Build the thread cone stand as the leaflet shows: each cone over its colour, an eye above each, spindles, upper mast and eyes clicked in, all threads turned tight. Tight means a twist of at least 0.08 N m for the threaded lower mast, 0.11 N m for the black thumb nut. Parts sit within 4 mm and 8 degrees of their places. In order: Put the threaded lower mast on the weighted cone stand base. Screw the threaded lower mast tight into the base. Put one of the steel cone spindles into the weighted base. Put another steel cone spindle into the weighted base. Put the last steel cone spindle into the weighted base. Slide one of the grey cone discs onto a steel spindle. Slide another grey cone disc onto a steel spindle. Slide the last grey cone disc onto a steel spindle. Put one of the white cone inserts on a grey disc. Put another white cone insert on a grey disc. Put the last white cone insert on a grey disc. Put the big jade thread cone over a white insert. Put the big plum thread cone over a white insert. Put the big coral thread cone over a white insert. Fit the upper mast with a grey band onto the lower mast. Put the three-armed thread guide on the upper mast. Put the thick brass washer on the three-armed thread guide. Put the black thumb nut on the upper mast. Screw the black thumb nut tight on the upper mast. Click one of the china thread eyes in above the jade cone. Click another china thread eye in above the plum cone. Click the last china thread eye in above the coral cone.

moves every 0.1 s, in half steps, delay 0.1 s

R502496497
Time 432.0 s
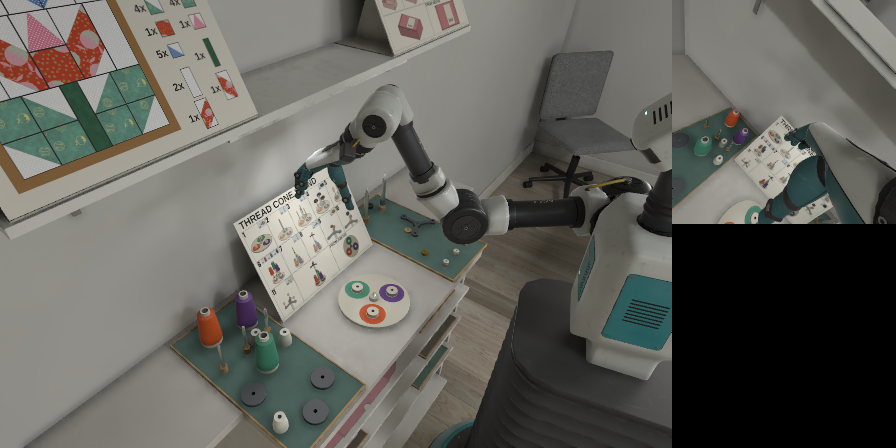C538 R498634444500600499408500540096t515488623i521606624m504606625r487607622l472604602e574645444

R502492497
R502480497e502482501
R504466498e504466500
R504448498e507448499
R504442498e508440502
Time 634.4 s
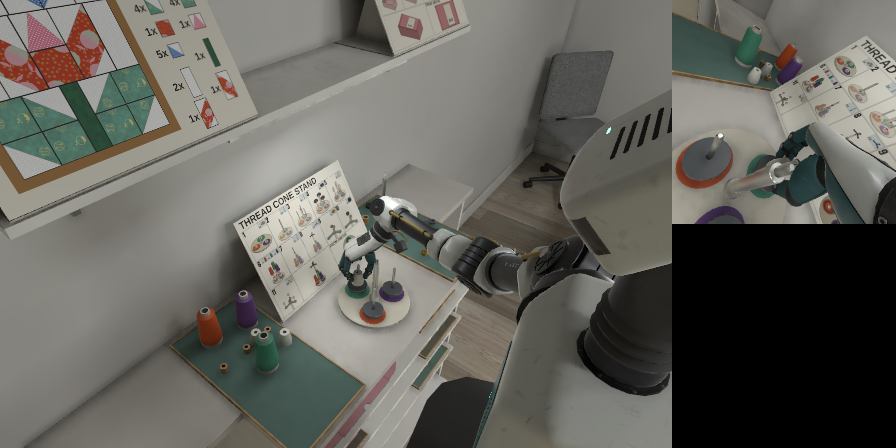C538 R521721475500600500401500488024t515527624i524565625m507566625r490543556l478542551e577652411

hold
R502496497
hold
hold
Rt500504499i500498499m500498499
Rt500499500i500499500m500499500
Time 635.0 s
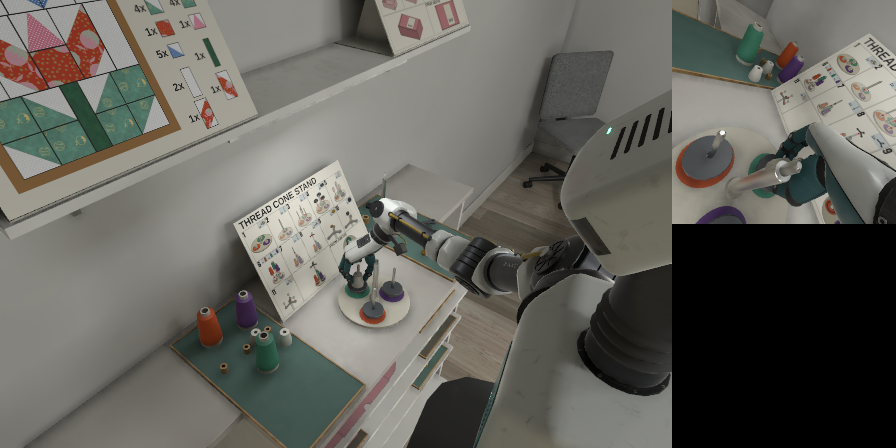C538 R521721475500600500401500488024t515527624i524565625m507566625r490543556l478542551e577652411

Rt500498500i500502500m500502500
Rt500496500i500505500m500504500
Rt500495500i500507500m500507500r500499502l500499501
Rt500497500m500505500r500496503l501497503
Rr500499505l500498505
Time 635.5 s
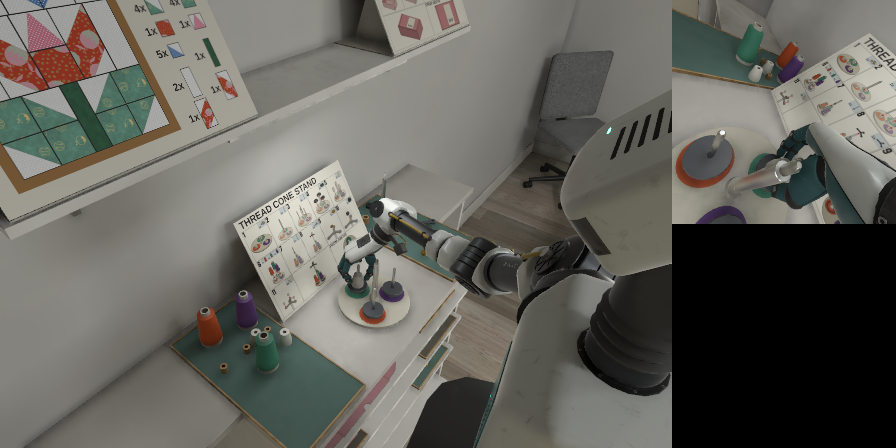C538 R521721475500600500401500488036t515521624i524572625m507572625r490541558l478540552e577652411

Rr500499503
Rr500501505l500500502
R499494497l500501503
R501482498r500501503
R499462497r500500502l500500502
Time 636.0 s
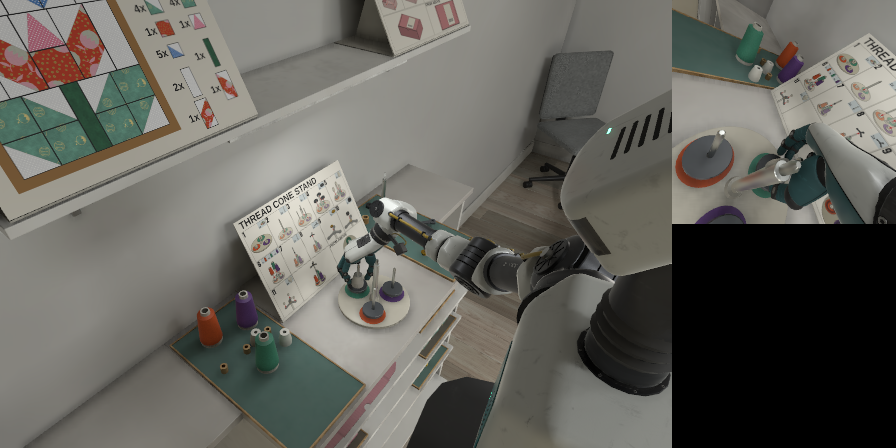C538 R521721475500600500401500488037t515521624i524573625m507573625r490541564l478540558e577652411

R502434497t500496500i500504500m500504500
R501412494l501500501
R489408487499500502500r500499501l501500501
R464420470499502506500
R437448453499504511500l500499501
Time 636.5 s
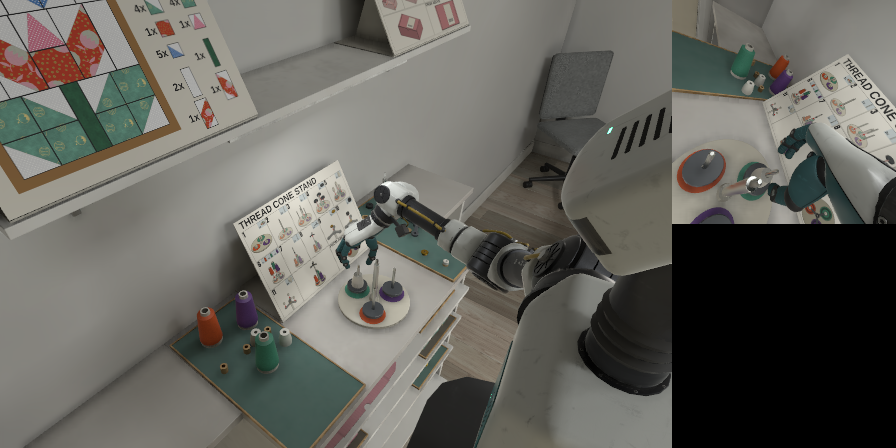C538 R518703473499600500401499488044t515517624i524577625m507577625r490540566l479540559e586650412

R419482440499506513500
R410506435499508513500
R408516431498508515500
R410516432498506515500
R411516433500506516500
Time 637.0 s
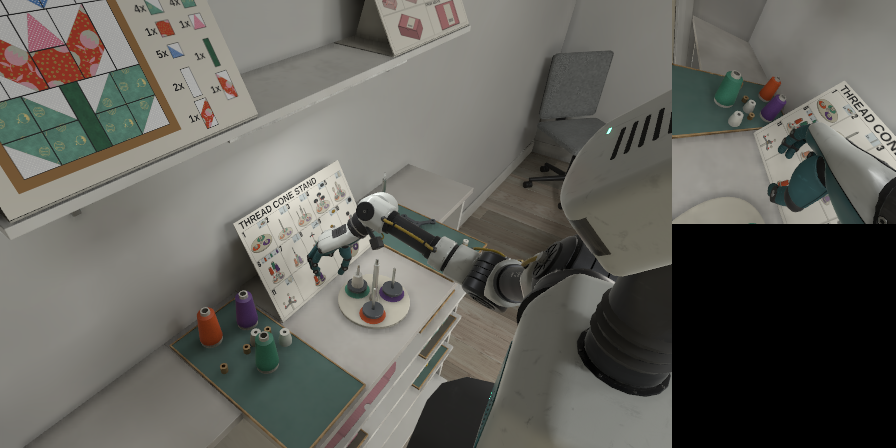C538 R497703458487599499401487494045t515517624i524577625m507577625r490540566l478539560e581660404

R410516435501508514500
R410516435501508514500
R409516434501506514500
R411516433500506516500
R413518434498508515500
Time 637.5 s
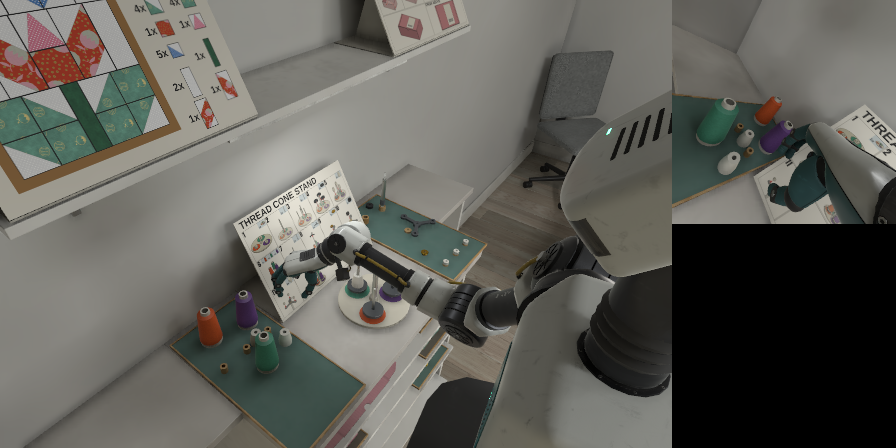C538 R474708442475597500403475499045t515517624i524577625m507577625r490540566l478539560e567669390

R417518436499508513500
R426520444500506512500
R439524454501504510500
R461530468501504507500
R478534483
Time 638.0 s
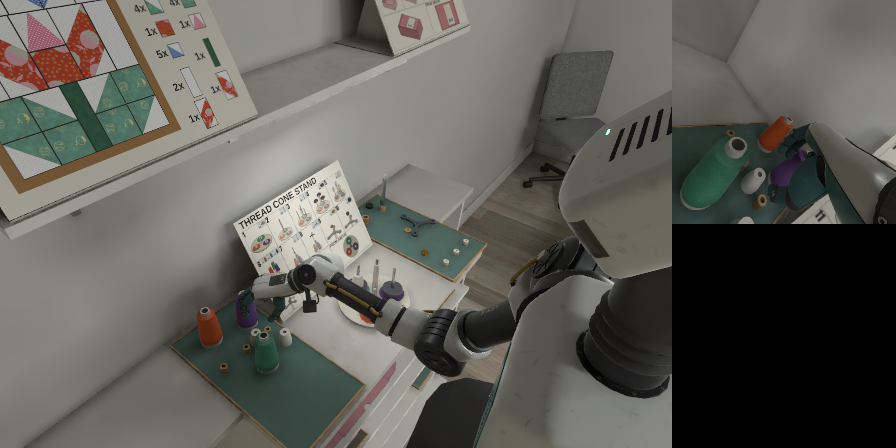C538 R456714430466594501406466505045t515517624i524577625m507577625r490540566l478539560e555671379

R494528494
hold
R502500497
R502496497
hold
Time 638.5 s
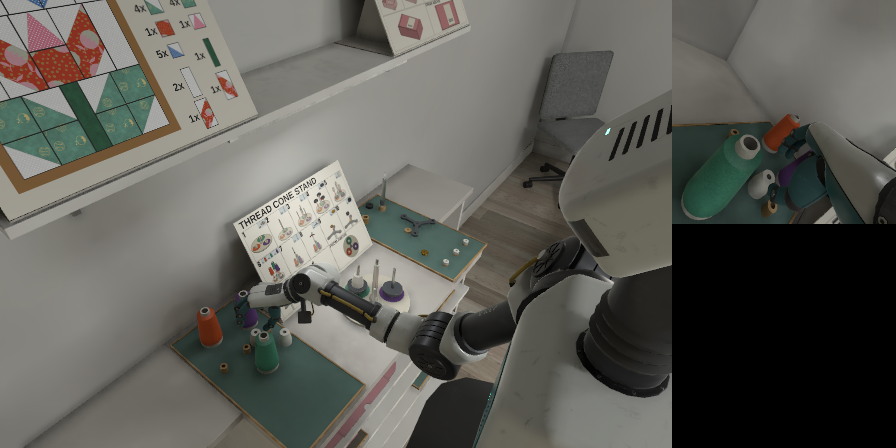C538 R456718430466594501406466505045t515517624i524577625m507577625r490540566l478539560e554671378

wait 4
R500514496502500501500
R501530494
R502540492
R501536494
R500530496
